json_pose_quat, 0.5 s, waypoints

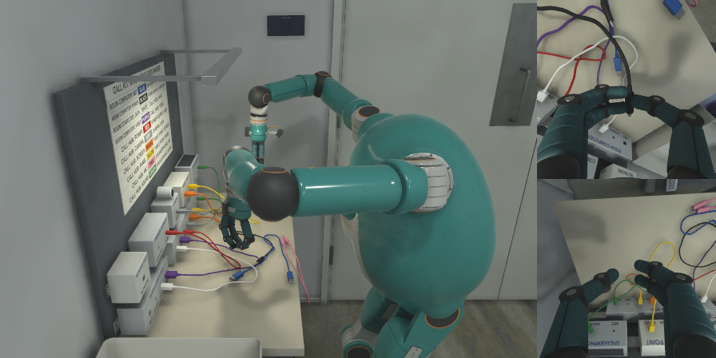R 402 -325 193, 4 0 -100, -1 100 0, 21, tips 0 -19 145, 12 19 147, -12 19 147. L 443 87 118, 5 4 -100, -63 78 0, 4, tips 0 14 129, 12 -6 131, -12 -6 131. Base. Camera 339 1010 682, 2 -93 -38, -100 -2 -1
{"right": {"position": [0.402, -0.325, 0.193], "rotation": [0.018, -0.006, 1.000, -0.002], "gripper": 0.021, "thumb": [0.000, -0.019, 0.145], "index": [0.012, 0.019, 0.147], "middle": [-0.012, 0.019, 0.147]}, "left": {"position": [0.443, 0.087, 0.118], "rotation": [0.033, -0.335, 0.942, 0.010], "gripper": 0.004, "thumb": [0.000, 0.014, 0.129], "index": [0.012, -0.006, 0.131], "middle": [-0.012, -0.006, 0.131]}, "base": [0.000, 0.000, 0.000]}

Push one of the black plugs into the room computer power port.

{"right": {"position": [0.402, -0.326, 0.193], "gripper": 0.020, "middle": [-0.012, 0.018, 0.147]}, "left": {"position": [0.510, 0.177, 0.078], "rotation": [0.050, -0.047, 0.998, 0.004], "gripper": 0.000, "thumb": [0.000, -0.008, 0.113], "index": [0.012, 0.012, 0.119], "middle": [-0.012, 0.013, 0.118]}}
